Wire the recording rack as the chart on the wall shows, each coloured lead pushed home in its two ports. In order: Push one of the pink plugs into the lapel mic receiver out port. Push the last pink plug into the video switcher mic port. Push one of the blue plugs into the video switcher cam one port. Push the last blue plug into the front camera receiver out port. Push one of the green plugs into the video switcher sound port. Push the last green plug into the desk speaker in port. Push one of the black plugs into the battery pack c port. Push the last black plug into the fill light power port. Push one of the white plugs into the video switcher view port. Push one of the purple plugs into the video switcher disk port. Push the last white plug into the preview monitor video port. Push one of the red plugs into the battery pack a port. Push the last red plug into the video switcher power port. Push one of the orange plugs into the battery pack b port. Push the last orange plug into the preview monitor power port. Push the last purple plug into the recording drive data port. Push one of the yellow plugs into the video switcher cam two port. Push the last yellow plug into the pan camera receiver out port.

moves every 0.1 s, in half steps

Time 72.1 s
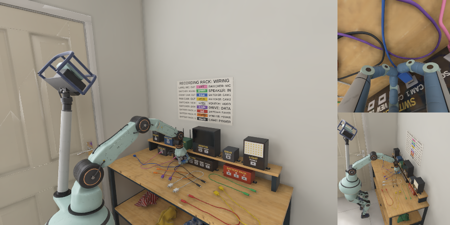C509 R519652567514598513542482589004t500501632i515508633m489506631e451555506

R506504501
R505504503
R505502503498500499500
R507500504
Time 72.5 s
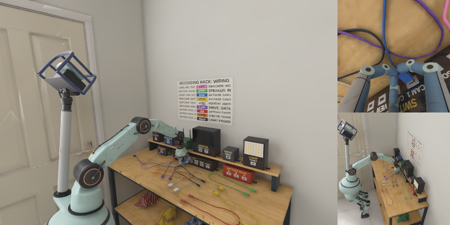C509 R520653567515598512542482589004t500500632i515507633m489506631e452557506

R504500505i495498497
R503498506
R502494504507502495500
R501490503513502489500
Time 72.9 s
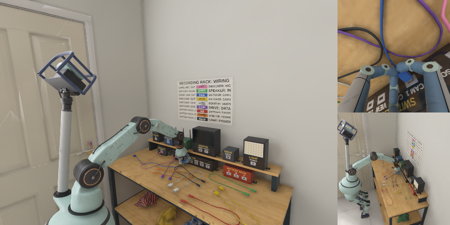C509 R521652568517597515542479588004t500500632i516506633m489506631e452556506

R501488503514500487500
R501490503514500487500
R504490505514500487500
R504490505513500489500
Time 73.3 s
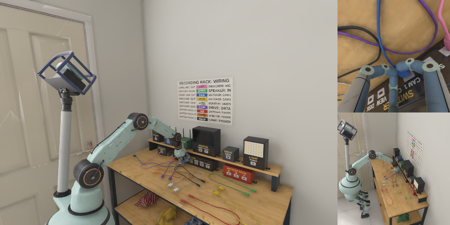C509 R521650569526593525540466585004t500500632i517505633m489506631e449549503

R504494505508500493500t500504498m504498498
Rt500505497i491500496m504498497
hold
Rt500506496i490500495m506497496
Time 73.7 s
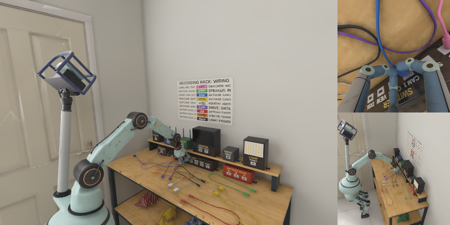C509 R521650569527592527539464585004t500500633i517504633m489506631e448548502

Rt500506495i489499494
R504496505
R507496508t500507494i488498493m507496495
R507496511
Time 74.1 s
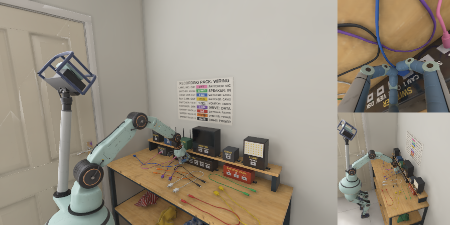C509 R522650569527592527539464585003t500500632i517504632m490505631e448548502

R511498513t500508493i486498492m508496494
R512498516t500509493m509496494
R513498517i485498491m510496493
hold
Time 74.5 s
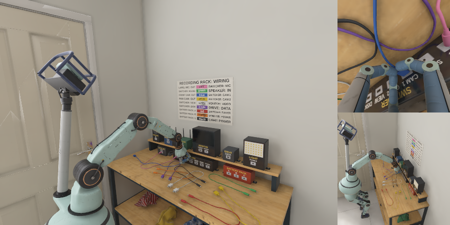C509 R523650570527592527539464585003t500499632i517503632m490505631e449550503

Rt500511492i484497490m511495492
hold
Rt500512491i482497489m512494491
Ri483494489
R503498506t500505494i488497492m508497494
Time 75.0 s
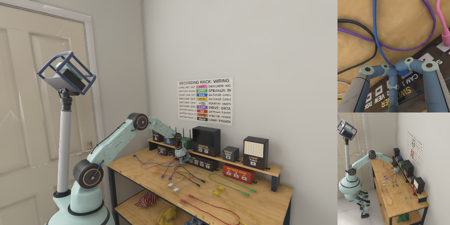C509 R523650570527592527539464585003t500499632i517502632m490504631e449550503

R497498501t500489499i497502497m498503499
R495498497t500478501i505507500m490507502
Rt500478502i507508501m489508503
R496496495t500484501i507508501
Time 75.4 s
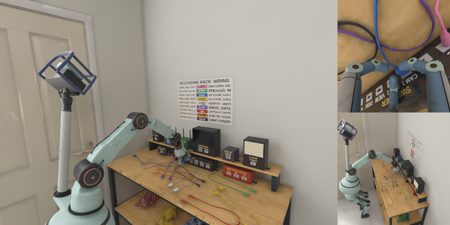C509 R522649570528592527539463584028t500479633i521509632m481510632e448548502

R496498495t500494500i502505501m495503501
R496494495
R494486494
R488472489
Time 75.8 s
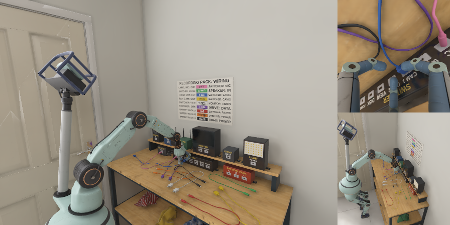C509 R521647568528592527539463584034t500475633i522513633m478512633e447546501

R481456485
R469436482
R458422481
R458424481
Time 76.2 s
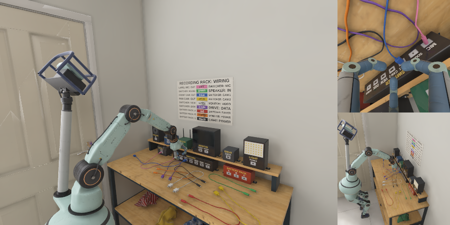C509 R513632564528592528539463584034t500475633i522513633m478512633e440536496

R465438485
R482464492
R495488497
hold
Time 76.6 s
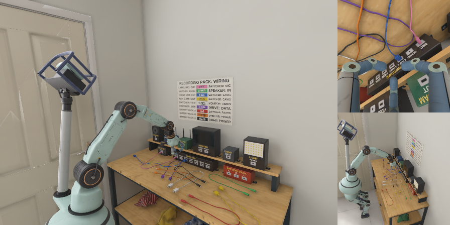C509 R510626563528592527539463584034t500475633i522513633m478512633e435530492

hold
R458500501497494501500
R415500504497488501500
R388496510495478501500
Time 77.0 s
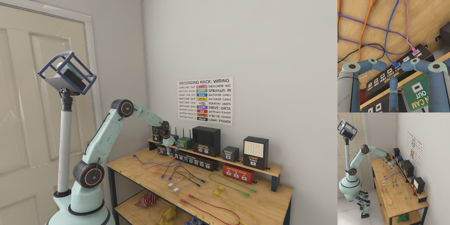C509 R497626563526593528533465587034t500475633i522513633m478512633e431527490

R380498517492466502500
R379500530489458503500
R382498541489452503500
R386498555487448502500
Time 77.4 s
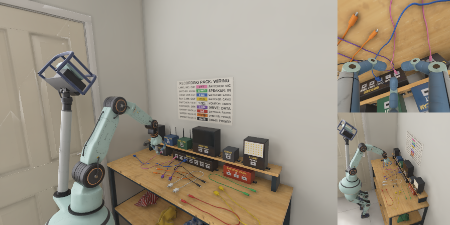C509 R471625571516595527503472596034t500475633i522513633m478512633e422523489

R391500567486448501500
R396502577487446499500
R402502583488444498500
R407504587488444498500
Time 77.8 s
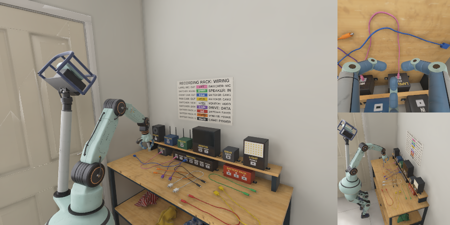C509 R448625588508597521463483591034t500475633i522513633m478512633e417526499

R408508588489446496500
R410516589491448495500
R413522588492452493500
R417530589492456493500
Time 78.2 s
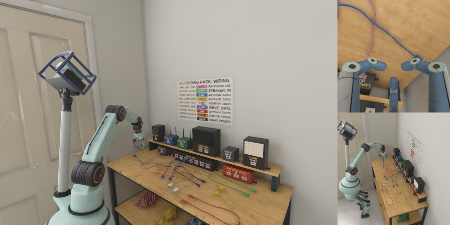C509 R429629607505599515431493572034t500475633i522513633m478512633e412537514

R420540588494458494500
R432550579499468495500
R446554563500478496500
R466552540501488498500
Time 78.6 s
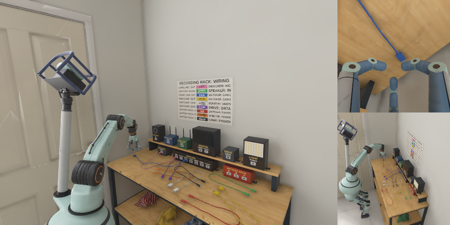C509 R415640623506599513416498555034t500475633i522513633m478512633e405555530

R484546521
R496526507
hold
R500500500
